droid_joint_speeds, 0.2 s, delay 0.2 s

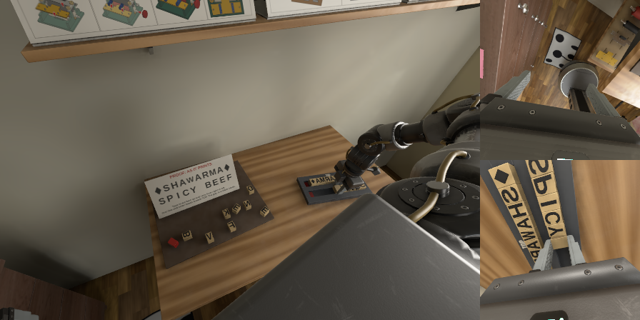R joints 60 87 -108 89 -37 -3 27, 287 -663 42, 9 -3 -100, -90 42 -9, 29. L joints -59 141 26 128 -42 -5 163, 399 345 204, 0 0 -100, 0 -100 0, 110. Torso joints 849. Base. Head -35 47. Camera 115 -46 744, 56 -39 -73, -57 -82 0

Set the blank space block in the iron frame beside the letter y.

[0.00, -0.03, 0.00, -0.06, -0.02, 0.04, -0.02, 0.81, 0.00, 0.00, 0.00, -0.01, 0.00, 0.01, 0.00, 0.00, 0.000, 0.000, 0.000, 0.00, 0.00, 0.00]
